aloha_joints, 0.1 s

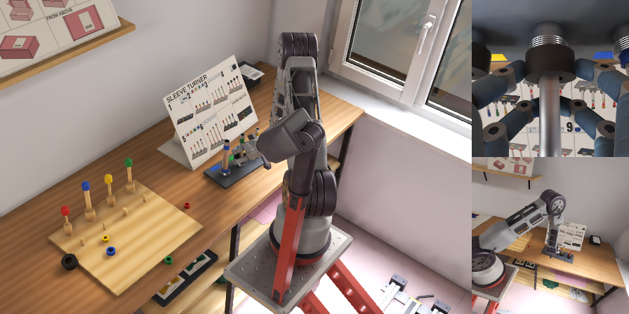R joints 46 55 122 -42 -44 -88, 722 -325 70, 71 -7 -70, 9 100 0, 40, tips 19 -27 146, 18 28 146, -18 5 140, -18 -5 140. Torso joints 474. Base. Camera -217 962 1425, 45 -61 -65, -77 -64 6
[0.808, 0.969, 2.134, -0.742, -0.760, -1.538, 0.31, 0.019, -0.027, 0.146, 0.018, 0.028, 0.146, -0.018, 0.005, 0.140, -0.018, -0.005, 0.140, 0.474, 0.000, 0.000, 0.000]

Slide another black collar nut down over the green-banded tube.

[0.807, 0.979, 2.129, -0.736, -0.763, -1.544, 0.20, 0.018, 0.006, 0.132, 0.018, -0.018, 0.122, -0.018, -0.013, 0.128, -0.018, 0.014, 0.128, 0.474, 0.000, 0.000, 0.000]
